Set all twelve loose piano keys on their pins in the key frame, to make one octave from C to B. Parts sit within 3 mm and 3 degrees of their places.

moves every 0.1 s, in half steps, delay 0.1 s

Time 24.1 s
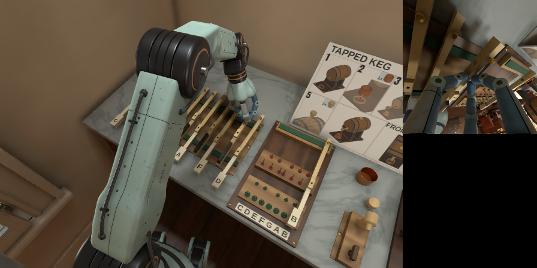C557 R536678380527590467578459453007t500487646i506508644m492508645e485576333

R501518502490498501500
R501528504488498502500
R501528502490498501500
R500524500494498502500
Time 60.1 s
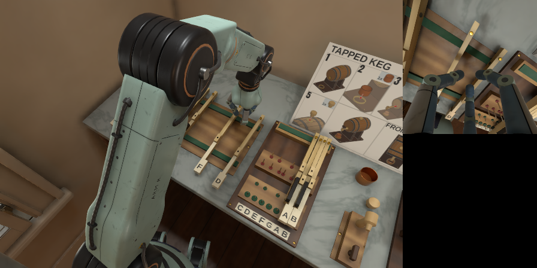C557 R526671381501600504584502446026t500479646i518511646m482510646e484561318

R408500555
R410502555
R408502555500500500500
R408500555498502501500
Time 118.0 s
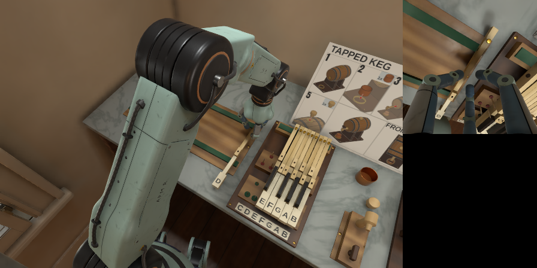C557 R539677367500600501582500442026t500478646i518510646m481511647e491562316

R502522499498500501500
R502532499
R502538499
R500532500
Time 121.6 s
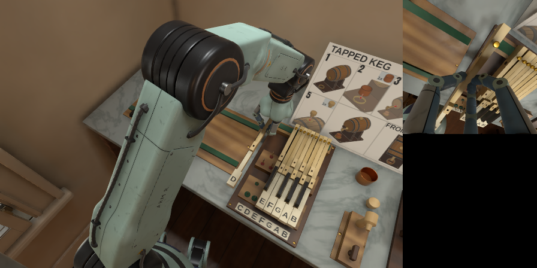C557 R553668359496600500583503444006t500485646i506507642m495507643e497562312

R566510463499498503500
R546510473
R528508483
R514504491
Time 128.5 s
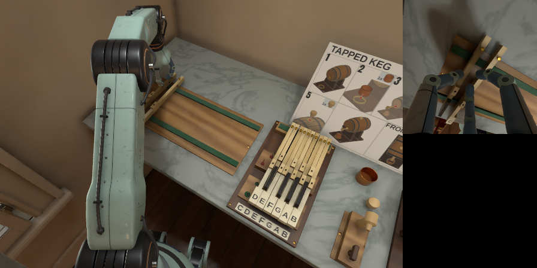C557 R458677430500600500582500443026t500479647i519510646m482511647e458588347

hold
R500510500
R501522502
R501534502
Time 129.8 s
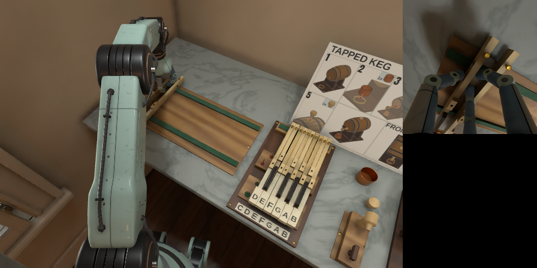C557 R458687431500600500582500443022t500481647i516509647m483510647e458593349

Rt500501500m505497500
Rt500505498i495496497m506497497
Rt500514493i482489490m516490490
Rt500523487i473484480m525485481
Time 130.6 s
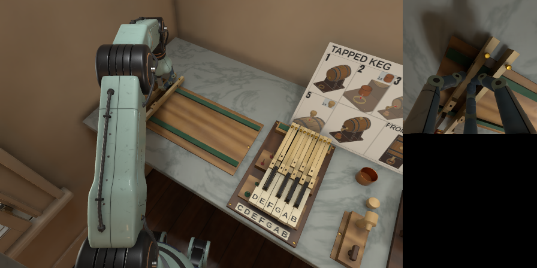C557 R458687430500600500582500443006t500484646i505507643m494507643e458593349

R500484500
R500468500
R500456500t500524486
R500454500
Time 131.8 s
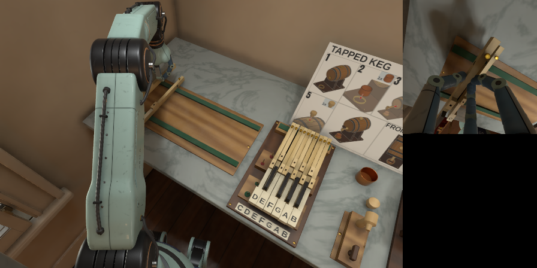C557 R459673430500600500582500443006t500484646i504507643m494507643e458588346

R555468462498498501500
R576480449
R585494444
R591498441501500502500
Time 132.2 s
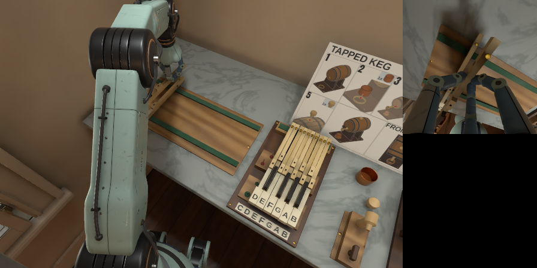C557 R474668420499600500583500444006t500484646i504507643m494507643e465576338

R590498439
R588500439
R589500441498498501500
R589500441
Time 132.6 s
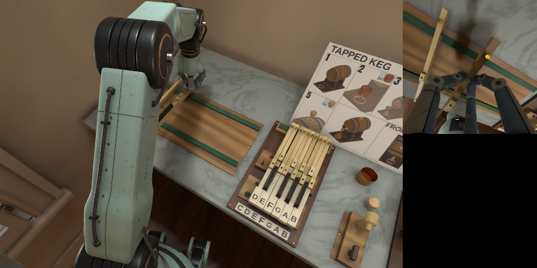C557 R493668407498600501583502444006t500484646i504507643m494507643e473568330

R590500439
R589500441498500501500
R589500441
R589500441499498503500
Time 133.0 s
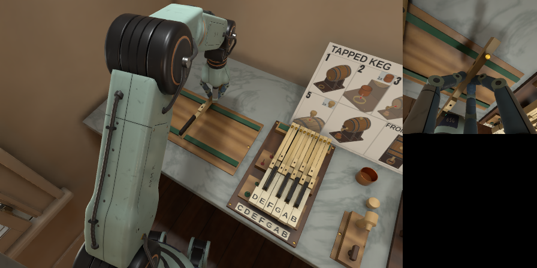C557 R512668394497600500583502444006t500484646i504507643m494507643e480564324

R590500439
R590500439
R589498441
R589500441500500500500
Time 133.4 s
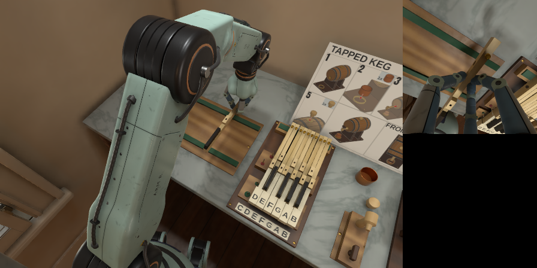C557 R529668382496600500584503445006t500484646i504507643m494507643e486563320

R589502441
R589500441
R589500441498498501500
R582504446
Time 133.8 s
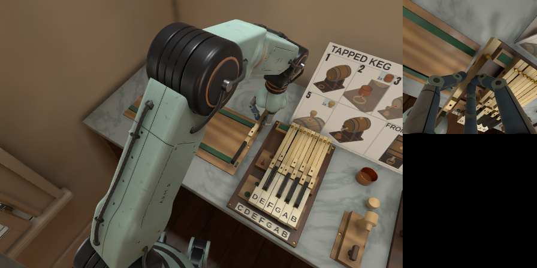C557 R549668369496600500584504446006t500484646i504507643m494507643e494564316

R573510452
R554510465500500500500
R535508477
R516504491
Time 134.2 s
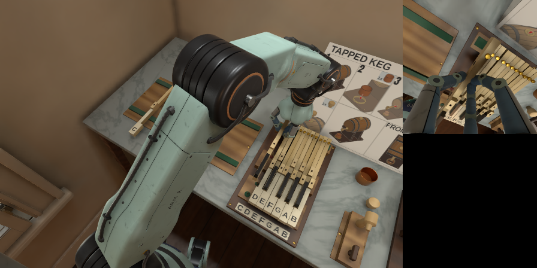C557 R563670359495600500584504446006t500484646i504507643m494507643e503567313

hold
hold
hold
hold
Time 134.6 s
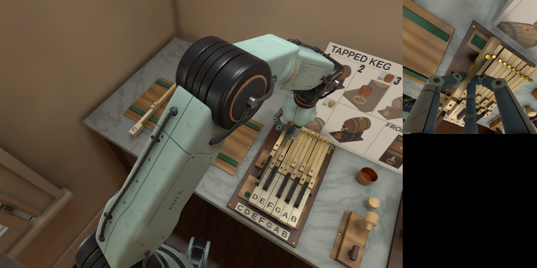C557 R564670359495600500584504446006t500484646i504507643m494507643e504568313

R498508501
R499514503
R501516502
R500516500
R499516498503500497500
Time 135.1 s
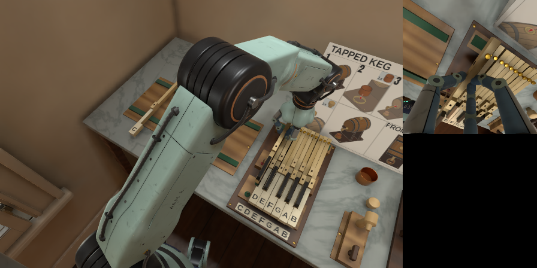C557 R564673359495600500584504446006t500484646i504507643m494507643e505569314

R499514498505500496500
R499512498507500496500
R499512498507500496500
R497510499505500496500
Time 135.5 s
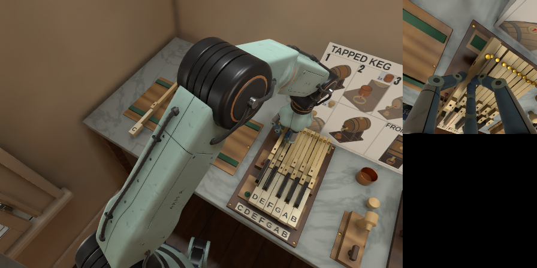C557 R564676359498600504584504446006t500484646i504507643m494507643e504568313

R497508499503498497500
R500504500
R500502500502500499500
hold
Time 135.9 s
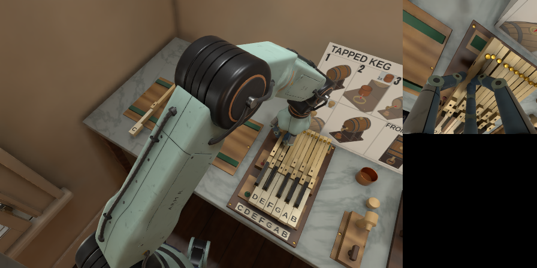C557 R564678358500600506585503447006t500484646i504507643m494507643e503567313

hold
hold
Rt500513494i488491492m512492492
Rt500501500i499500500m501500500
Rt500498500i502501500m498501500
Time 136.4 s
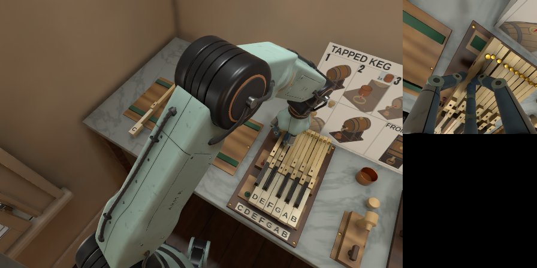C557 R563678358500600507585503447006t500484646i505507643m494507643e503567313

Rt500496500i503502500m497502500
Rt500493499i509504500m492503500
Rt500493500i511503502m491503502
Rt500496500i511503502m491503502
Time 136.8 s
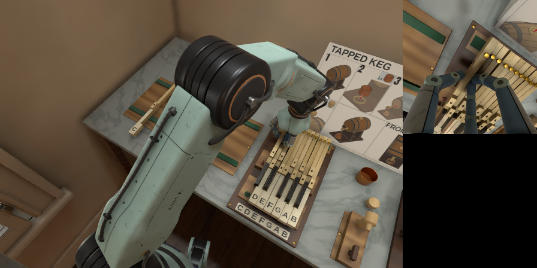C557 R563678358500600507585503447017t500478646i510510644m489509644e503567313

Rt500500501i507501502m492502502
Rt500501500i504501501m492502502
Ri503500501m492502503
Rm492503503
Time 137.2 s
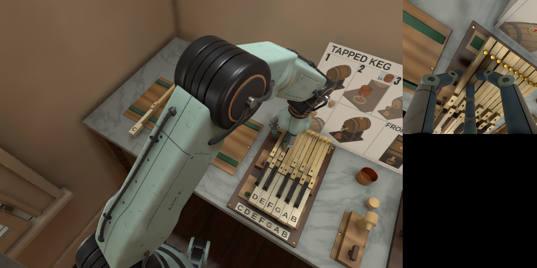C557 R564677358500600506585503447028t500477647i519511646m483510645e503567313

R500502500
Rm492503503
R500494500t500502499i497499499m499500501
R500480500t500508497i491495496m508496497
R484470509t500514494i483490491m518490491
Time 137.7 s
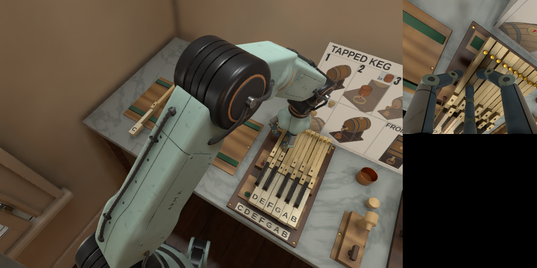C557 R564676359500600506585503447030t500477646i519511646m479511647e503566312

R456466526t500515493i481489489m521489488
R431474542498502501500t500494503i506503503m495503503
R417490551496502499500t500490505i512507507
R408500555
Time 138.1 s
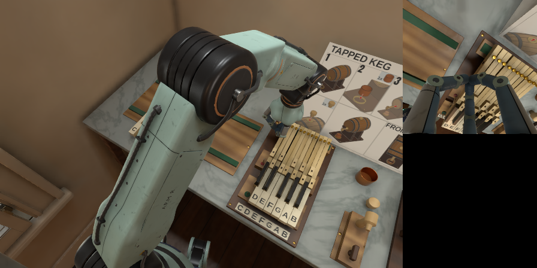C557 R553670365500600506584503446007t500486643i509505641m491505642e495562314

R407502558498500501500t500496502
R407500558
R406502556498500501500
R406502556
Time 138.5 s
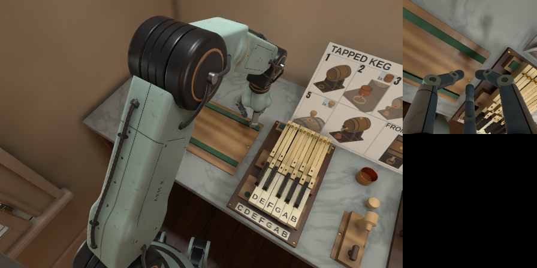C557 R533671378501600504584502446026t500478647i518510646m482510646e486561318

R407502558498502501500
R409500557
R407502558498500501500
R407502558
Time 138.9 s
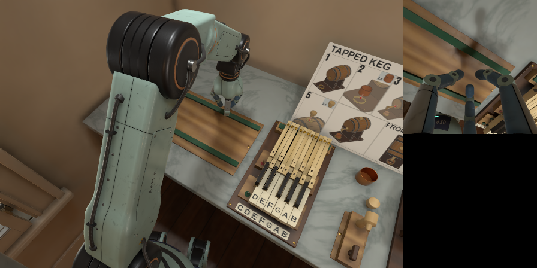C557 R515671389501600503584501445026t500478647i518510646m482510646e480562322

R407502558499500503500
R406500556499502503500
R408502555498502501500
R407504558
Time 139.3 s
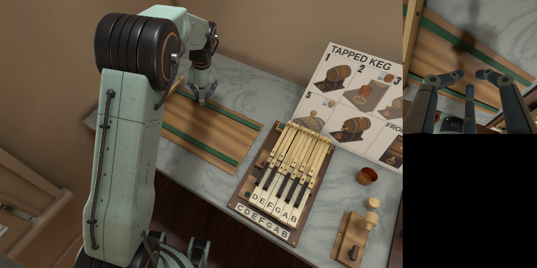C557 R495671402500600501583500445026t500478647i518510646m482510646e473566328

R407510558
R412516554
R419522550500500500500
R435524541
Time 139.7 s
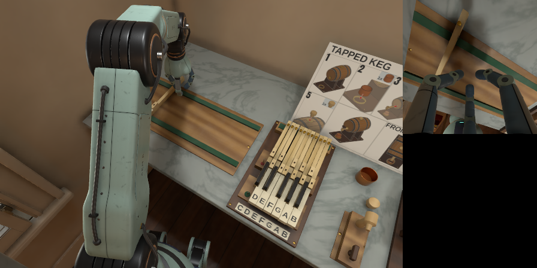C557 R473674416501600500583500445026t500478647i518510646m482510646e463575338

R456518528
R476510516501500502500
R491504505
hold
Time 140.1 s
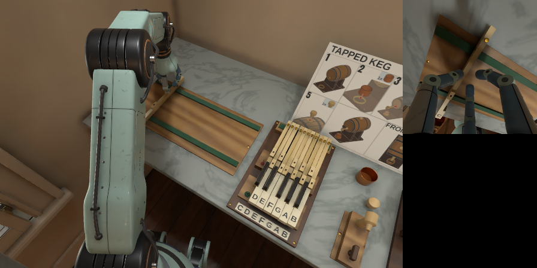C557 R465677421500600499583499444026t500478647i518510646m482510646e461579341

hold
hold
hold
R500510500
R500522500
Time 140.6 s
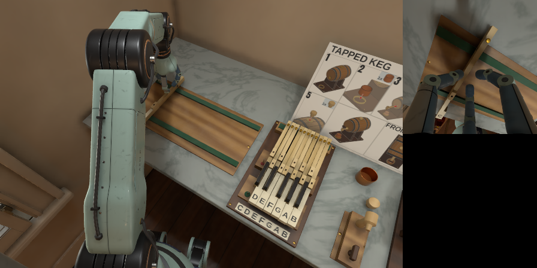C557 R465677421500600500583500445026t500478647i518510646m482510646e461580341

R500532500
R500538500
R500532500
R500524500
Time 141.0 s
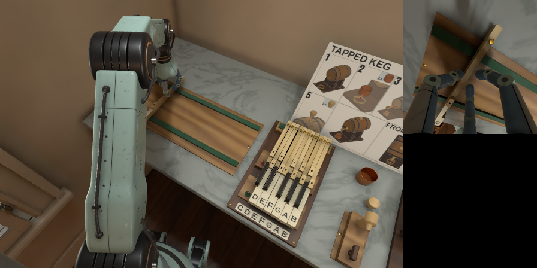C557 R464684421500600500583500445026t500478647i518510646m482510646e461583343

hold
R500504500
R500500500
Rt500506499i496498500m504498500
Rt500506499
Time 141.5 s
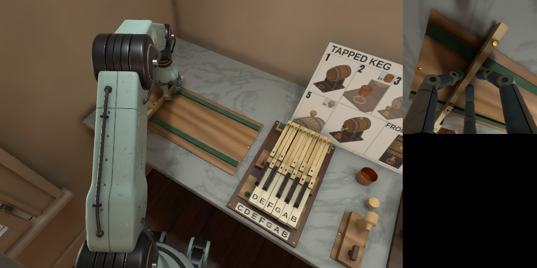C557 R465687421500600500583500444026t500478647i518510646m482510646e461583344

Rt500505500i496498500
Ri496498500m504498500
Rt500499500i496497500m504497500
Rt500501500i498498500m500499500
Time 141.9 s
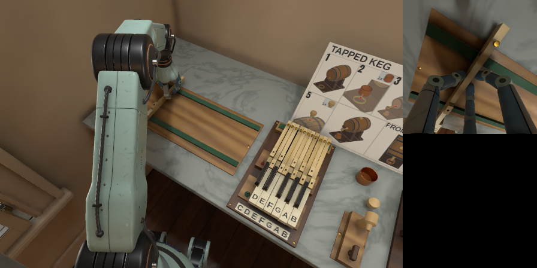C557 R464687421500600500583500444019t500483647i515509647m485509647e461583344

Rt500511495i489493493m510493494
Rt500521489i479487485m520488485
Rt500527484i473483478m528483478
Ri480484483m521484482
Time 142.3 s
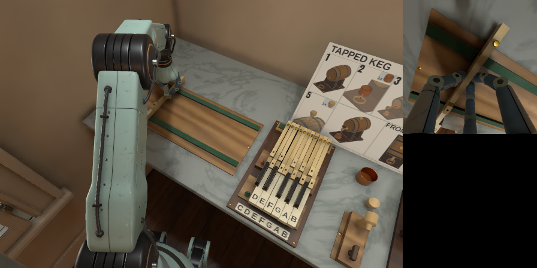C557 R464687421500600500583500444007t500484646i506507643m493507643e461583344

Rt500526484i483483484m521484482
Rt500524485i479484482
R500494500
R500484500t500524486
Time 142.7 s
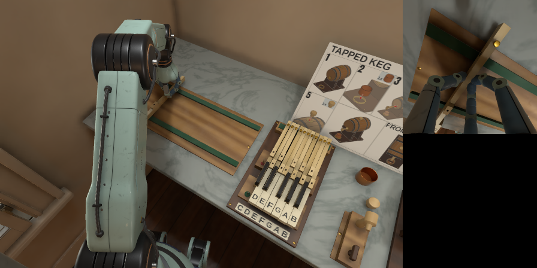C557 R464687421500600500583500444006t500485646i505507643m494507643e461583344

R500470500
R500456500
R500454500
R500464500
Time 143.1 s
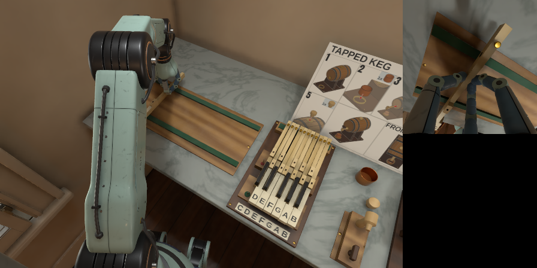C557 R465679421500600500583500444006t500485646i505508643m494507643e461579341

R500480500
R500490500
hold
R500500500
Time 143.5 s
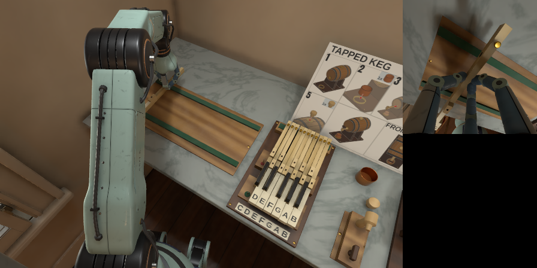C557 R465675421500600500583500445006t500485646i505508643m494507643e461578341

hold
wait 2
R502486499
R508472493
R530464480
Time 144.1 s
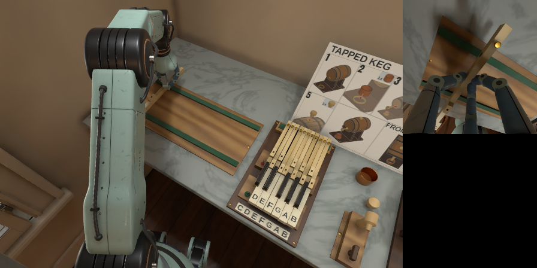C557 R465673421500600500583500445006t500485646i505508643m494507643e461577340

R553468463
R573480450499500503500
R583494445
R589500441499498503500
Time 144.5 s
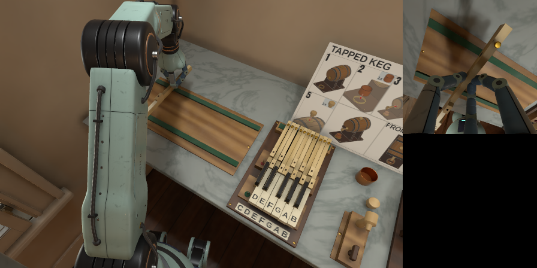C557 R477668412499600500583501445006t500485646i505508643m494507643e467569332

R589500441
R589498441
R587500442
R586500440498500501500
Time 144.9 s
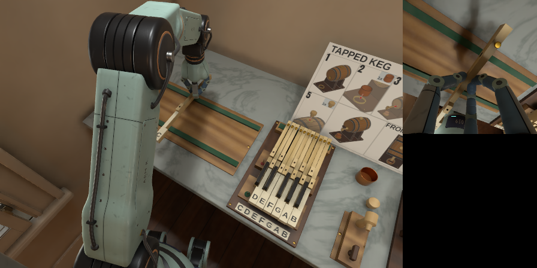C557 R496668399498600500584502445006t500485646i505508643m494507643e474563325

R587500442499500503500
R587500442
R589500441
R587500442500498500500
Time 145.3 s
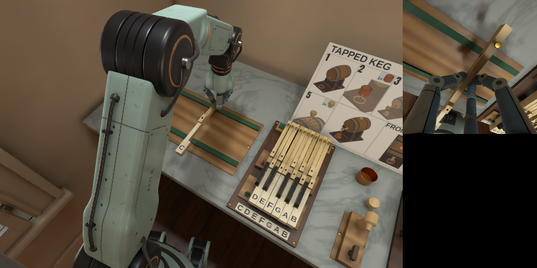C557 R515668386497600500584503445006t500485646i505508643m494507643e481561320

R587500442
R589500441498500501500
R587500442498500501500
R589500441
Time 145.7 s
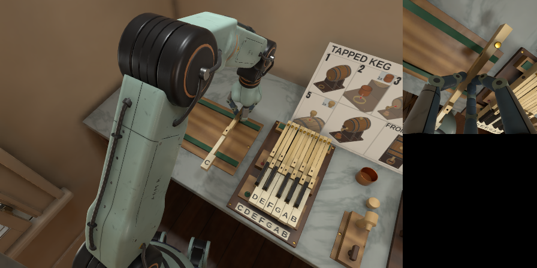C557 R534668373496600500584503446006t500485646i505508643m494507643e489561315

R585500442498498501500
R580506446
R571510453500500500500
R552510465
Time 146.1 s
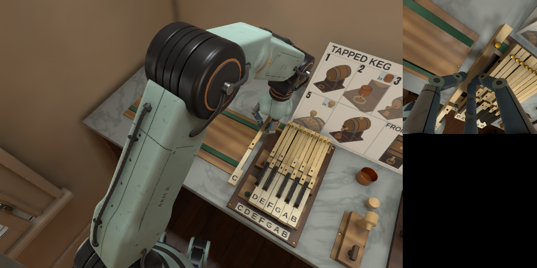C557 R552669361495600499585504447006t500485646i505508643m494507643e498563312

R533508479
R516504491
hold
hold
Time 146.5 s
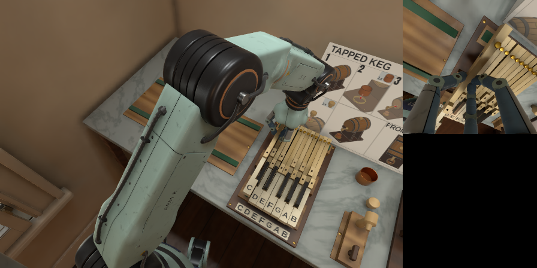C557 R558670357495600499584504447006t500485646i505508643m494507643e500564312

hold
hold
R498506501
R498514501498500501500
R500518500
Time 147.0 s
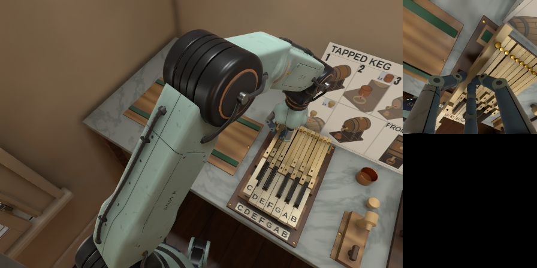C557 R558671357495600499584503446006t500485646i505508643m494507643e500565312

R500516500500500500500
R500512500504500499500
R497512499505500496500
R499512498507500496500
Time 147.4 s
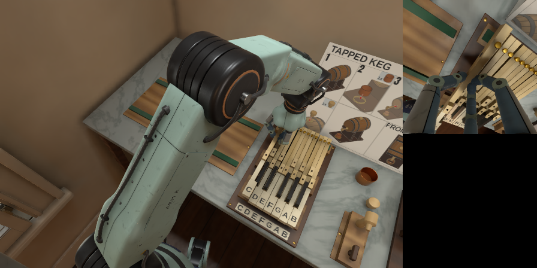C557 R558674357495600500584504446006t500485646i505508643m494507643e501565313

R499510498507500496500
R499510498505500496500
R499510498503500497500
R500506500
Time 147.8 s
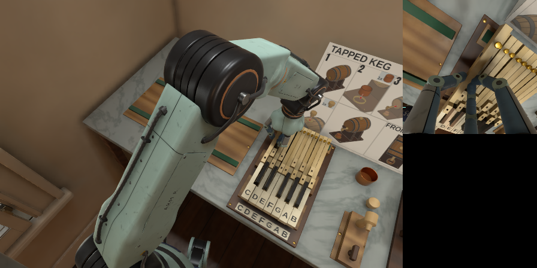C557 R558677356499600504584503447006t500485646i505508643m494507643e500564312

hold
hold
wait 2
Rt500513494i489491492m511491492
Rt500499500i499500500m501500500
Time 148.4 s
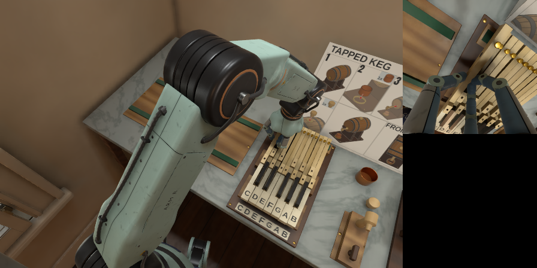C557 R558678356499600505585503447006t500485646i505508643m494507643e500564312

Rt500498500i502501500m498501500
Rt500496500i503502500m497502500
Rt500494500i508503501m493503501
Rt500493500i510503502m491503502
